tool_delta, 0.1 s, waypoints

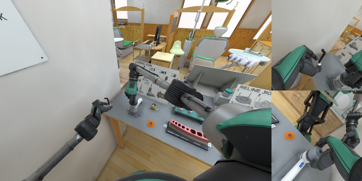R -12 469 441, 0 100 0, -21 0 -98, 48, tips 17 14 125, 24 78 125, 6 76 125, -10 43 56, -22 41 51. L -163 433 359, 50 57 65, 79 1 -62, 9, tips 15 -30 124, 15 -65 125, 7 -45 65, -10 -42 58, -22 -41 53. Base. Head -20 40. Camera 612, 0 65 76, 100 0 0

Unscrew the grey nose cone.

R500500501500501511502t499498500i499501500m500502500r500500500l500500500 L500500501500500499491t500494499i501506499m500500500r500500500l500500500 B500500500
